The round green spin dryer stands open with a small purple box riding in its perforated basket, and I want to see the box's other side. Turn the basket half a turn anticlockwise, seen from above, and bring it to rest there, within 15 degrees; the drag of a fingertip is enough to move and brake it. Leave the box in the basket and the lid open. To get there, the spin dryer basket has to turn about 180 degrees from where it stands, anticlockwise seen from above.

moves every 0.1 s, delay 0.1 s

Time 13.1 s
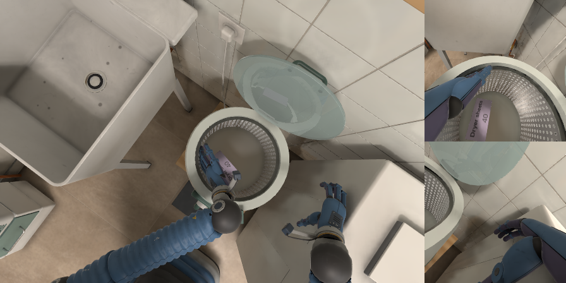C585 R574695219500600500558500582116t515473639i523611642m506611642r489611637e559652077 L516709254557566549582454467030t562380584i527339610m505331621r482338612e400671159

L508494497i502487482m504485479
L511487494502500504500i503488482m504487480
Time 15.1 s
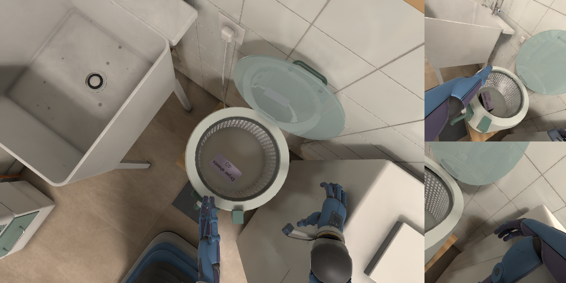C585 R574695219500600500558500582116t515473639i523611642m506611642r489611637e559652077 L517660207577553535559460430029t562380584i527343617m504328617r482338612e382674152

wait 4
L498499500
hold
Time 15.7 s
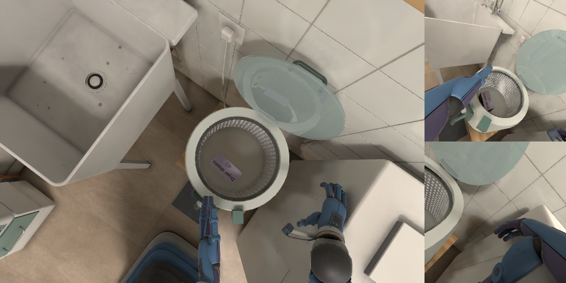C585 R574695219500600500558500582116t515473639i523611642m506611642r489611637e559652077 L518660207577553535559460430030t562380584i527343616m504328617r482338612e382674152

hold
L499498500
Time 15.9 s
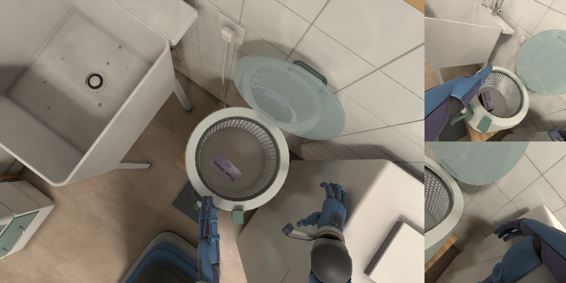C585 R574695219500600500558500582116t515473639i523611642m506611642r489611637e559652077 L517660208577553535559460430030t562380584i527343616m504328617r482338612e382674152

hold
hold
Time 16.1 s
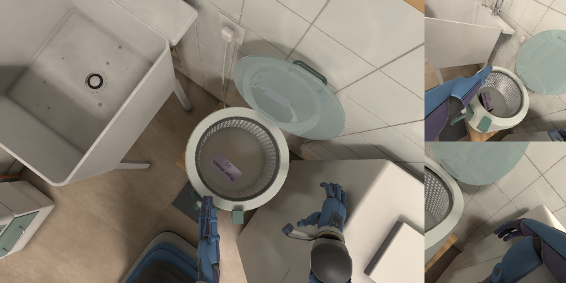C585 R574695219500600500558500582116t515473639i523611642m506611642r489611637e559652077 L517660208577553535559460430030t562380584i527343616m504328617r482338612e382674152

hold
hold
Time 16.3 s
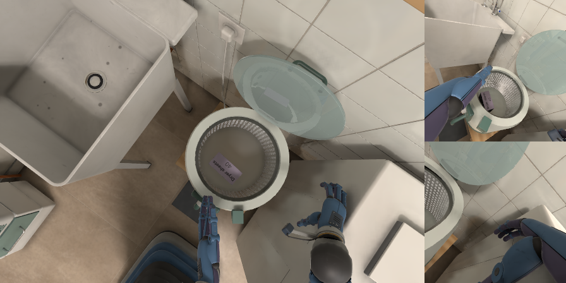C585 R574695219500600500558500582116t515473639i523611642m506611642r489611637e559652077 L517660208577553535559460430030t562380584i527343616m504328617r482338612e382674152

hold
hold
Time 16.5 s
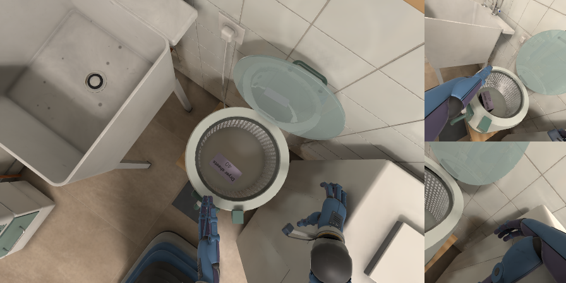C585 R574695219500600500558500582116t515473639i523611642m506611642r489611637e559652077 L517660208577553535559460430030t562380584i527343616m504328617r482338612e382674152

done
